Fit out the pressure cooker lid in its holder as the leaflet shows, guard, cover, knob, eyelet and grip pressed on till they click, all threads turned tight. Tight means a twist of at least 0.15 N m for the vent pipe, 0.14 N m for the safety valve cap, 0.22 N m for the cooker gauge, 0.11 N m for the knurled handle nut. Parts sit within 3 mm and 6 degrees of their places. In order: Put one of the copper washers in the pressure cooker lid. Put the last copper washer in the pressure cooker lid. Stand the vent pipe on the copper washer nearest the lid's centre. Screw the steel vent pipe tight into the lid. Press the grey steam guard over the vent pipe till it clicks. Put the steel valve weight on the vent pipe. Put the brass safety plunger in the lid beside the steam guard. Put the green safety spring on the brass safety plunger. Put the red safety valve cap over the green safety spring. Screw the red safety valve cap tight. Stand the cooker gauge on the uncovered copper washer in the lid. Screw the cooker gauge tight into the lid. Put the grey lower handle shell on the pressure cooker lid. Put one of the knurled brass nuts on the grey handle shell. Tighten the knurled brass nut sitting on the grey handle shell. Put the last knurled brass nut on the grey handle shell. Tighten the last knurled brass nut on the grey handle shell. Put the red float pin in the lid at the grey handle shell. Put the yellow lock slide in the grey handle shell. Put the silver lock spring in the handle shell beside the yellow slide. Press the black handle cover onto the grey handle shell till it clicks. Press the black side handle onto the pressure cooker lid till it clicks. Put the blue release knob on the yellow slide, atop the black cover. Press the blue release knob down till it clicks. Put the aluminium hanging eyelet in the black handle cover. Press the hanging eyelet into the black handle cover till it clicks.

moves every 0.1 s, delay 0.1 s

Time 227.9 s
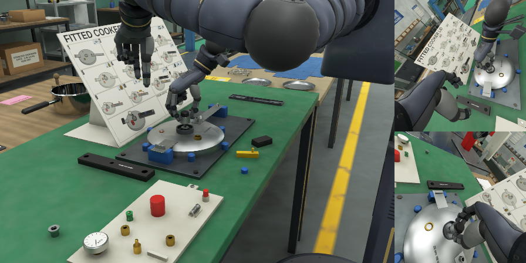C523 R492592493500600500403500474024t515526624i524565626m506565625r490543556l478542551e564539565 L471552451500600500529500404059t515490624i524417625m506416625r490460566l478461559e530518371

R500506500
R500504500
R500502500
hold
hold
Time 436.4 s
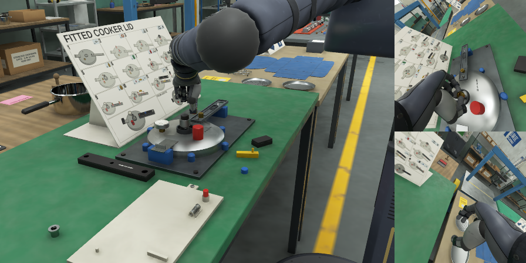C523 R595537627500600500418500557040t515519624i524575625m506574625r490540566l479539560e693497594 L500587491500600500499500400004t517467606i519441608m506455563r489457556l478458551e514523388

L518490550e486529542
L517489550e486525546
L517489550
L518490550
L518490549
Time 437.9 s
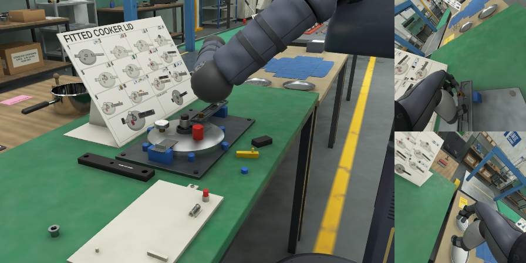C523 R595537627500600500418500557040t515519624i524575625m506574625r490540566l479539560e693497594 L518598546500600499499499400004t518467606i518441608m506455563r489457556l478458551e510553443

hold
hold
hold
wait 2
L500501499
L500502499
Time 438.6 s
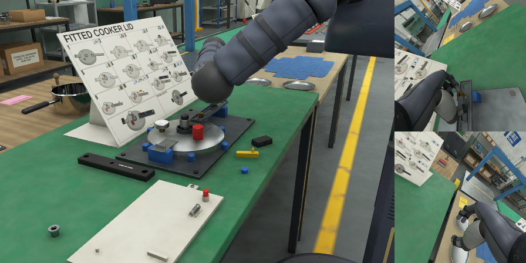C523 R595537627500600500418500557040t515519624i524575625m506574625r490540566l479539560e693497594 L518598546500600500499500400004t518467606i518441608m506455563r489457556l478458551e510554443

L500503499
hold
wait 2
L500500501
L501500501
L501501500
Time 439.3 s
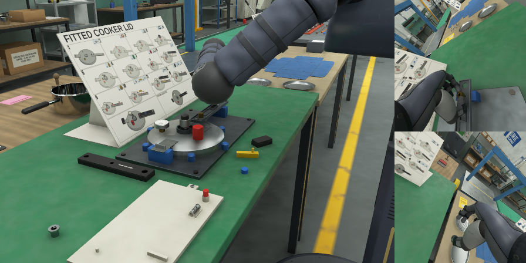C523 R595537627500600500418500557040t515519624i524575625m506574625r490540566l479539560e693497594 L518599546500600500499500400004t518467606i518441608m506455563r489457556l478458551e511554443

L500503500
L500503500
L500502500
L500502500
hold
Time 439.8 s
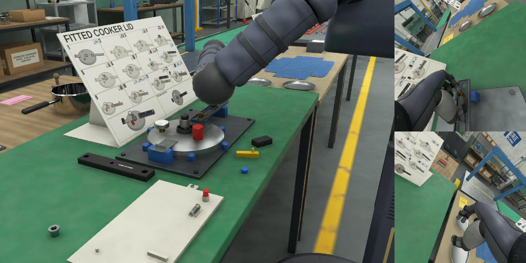C523 R595537627500600500418500557040t515519624i524575625m506574625r490540566l479539560e693497594 L518601546500600500499500400004t518467606i518441608m506455563r489457556l478458551e511554443

hold
hold
hold
L500501500500503500500
L501502500500520500500
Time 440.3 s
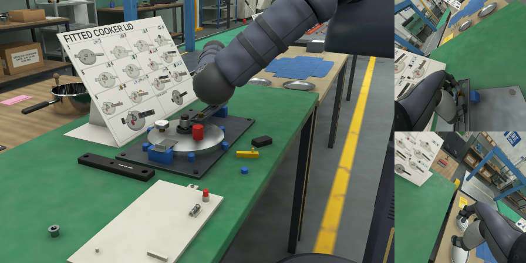C523 R595537627500600500418500557040t515519624i524575625m506574625r490540566l479539560e693497594 L518601546500600500499500400003t518467606i518442608m506455563r489457556l478458551e511554443

L501501500500537500500
L501501500500544500500e484477521
L501501500500546500500
L501501500500547500500
L501501500499550500500
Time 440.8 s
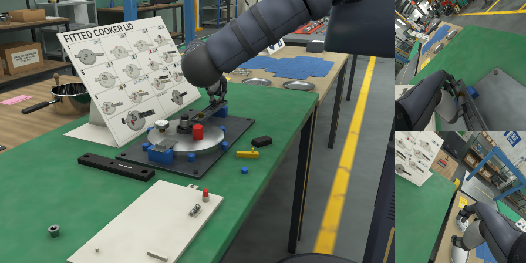C523 R595537627500600500418500557040t515519624i524575625m506574625r490540566l479539560e693497594 L519601547499600500439499421004t518467606i518441608m506455563r489457556l478458551e505546451

L501501500499553500500
L501501500499553499500e510481553
L501501500499553500500
L501501499500553500500
L501501499500553500500e523482547
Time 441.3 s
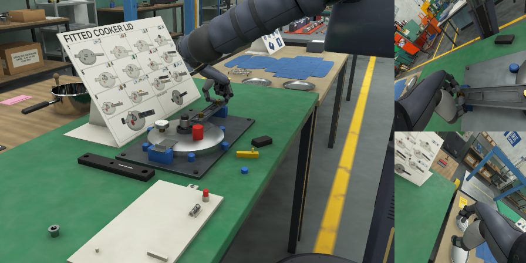C523 R595537627500600500418500557040t515519624i524575625m506574625r490540566l479539560e693497594 L519601547500600500400500508004t518467606i518441608m506455563r489457556l478458551e509537478

L501501499499554501500e523479543
L500501499499554501500
L500501499499553501500
L500501499499543501500
L500501499499523501500
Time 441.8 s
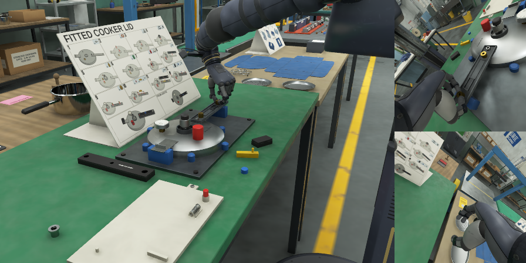C523 R595537627500600500418500557040t515519624i524575625m506574625r490540566l479539560e693497594 L519601546500600500454500589004t518467606i518441608m506455563r489457556l478458551e519529497

L500501500500508501500t500497499i501505498
L500501500500503500500t500499500i500501500
L500501500500502500500t500502500i500499500
Lt500503500i500497500
Lt500505501i500496499
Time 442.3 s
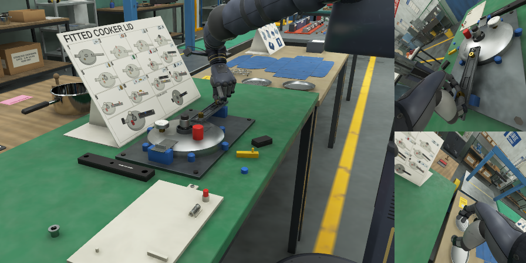C523 R595537627500600500418500557040t515519624i524575625m506574625r490540566l479539560e693497594 L519601546500600500475500597005t518468606i518441608m506455563r489457556l478458551e520529499

Lt500503500
Lt500501500i499497500m500501502r500501502l500501501
L500500499500490500500m500501506r500501504l501502503
L500500500500470500500t499499500l501502506
L499500501500455500500m500500506r500501506l500501504
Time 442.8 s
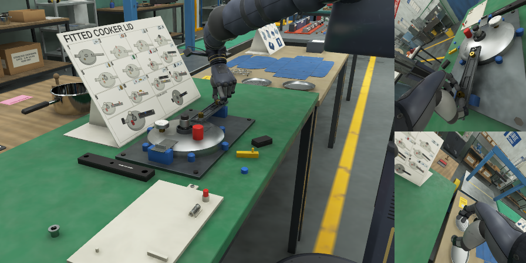C523 R595537627500600500418500557040t515519624i524575625m506574625r490540566l479539560e693497594 L520602546500600500469500595010t518471607i518436608m506456565r490458558l478459552e520529498

L499500501500450500500m500500506l500500502e483507479
L499500500500450500500r500501505l500500502
L498499500501449500500r500500502
L499499500501449500500r500500502
L499499500501450500500m500500501l501500501e478513451
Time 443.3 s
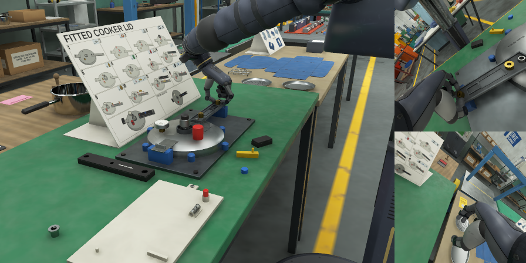C523 R595537627500600500418500557040t515519624i524575625m506574625r490540566l479539560e693497594 L519602547499600499405500533010t517471607i517435608m506456573r490460565l478460557e511535485

L499500500501450500500l501500501
L499500500501449500500
L499500499501449500500l500500501
L499499499501451500500l500501501e492505455
L500499499501453500500e497506463
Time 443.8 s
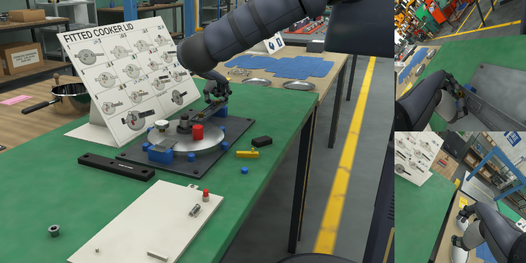C523 R595537627500600500418500557040t515519624i524575625m506574625r490540566l479539560e693497594 L518602547499600499420499440010t517471607i517435608m506457574r490459566l478460559e503542458

L501499499501456500500
L501500499501459500500
L501500499501459501500
L501500500500457501500
L501500500500454500500
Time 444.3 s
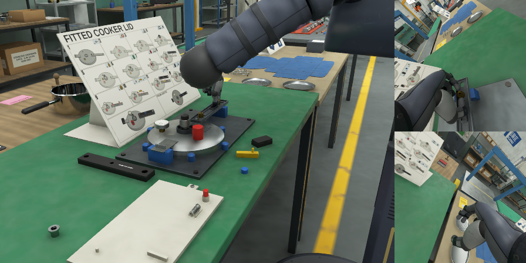C523 R595537627500600500418500557040t515519624i524575625m506574625r490540566l479539560e693497594 L518601546500600499483499401010t517471607i517435608m506457574r490460566l478461560e505547444

L501500499500451501500
L501500499500450501500
L501499500500449501500
L501500500500449501500
L501500499499449501500
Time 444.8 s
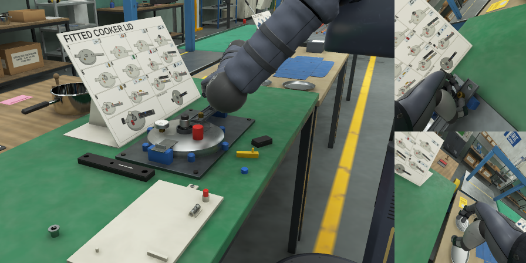C523 R595537627500600500418500557040t515519624i524575625m506574625r490540566l479539560e693497594 L518601546501600500575500433010t517471607i517435608m506457574r490460566l478461560e520562450

L501500499499449501500e535511543
L502500500499449501500
L502500500498460500500t500498500i501505500
L502500499498480500500t500499500
L501500499499493500500i501505500
